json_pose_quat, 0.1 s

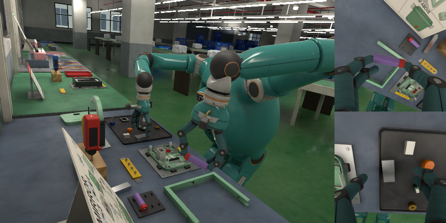R 454 -31 58, 1 0 -100, 29 -96 0, 94, tips 0 -56 146, 12 55 147, -12 55 147. L 435 477 198, 12 -6 -99, 70 -70 13, 55, tips 0 37 145, 12 -40 147, -12 -31 146. Base. Camera 708 931 483, -35 -88 -31, -94 33 9
{"right": {"position": [0.454, -0.031, 0.058], "rotation": [0.001, 0.989, 0.145, 0.002], "gripper": 0.094, "thumb": [0.000, -0.056, 0.146], "index": [0.012, 0.055, 0.147], "middle": [-0.012, 0.055, 0.147]}, "left": {"position": [0.435, 0.477, 0.198], "rotation": [0.053, 0.921, 0.384, 0.044], "gripper": 0.055, "thumb": [0.000, 0.037, 0.145], "index": [0.012, -0.040, 0.147], "middle": [-0.012, -0.031, 0.146]}, "base": [0.000, 0.000, 0.000]}

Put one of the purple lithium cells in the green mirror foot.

{"right": {"gripper": 0.095}, "left": {"position": [0.432, 0.474, 0.196], "rotation": [0.056, 0.918, 0.390, 0.039], "gripper": 0.040, "thumb": [0.000, 0.030, 0.144], "index": [0.012, -0.031, 0.146]}}
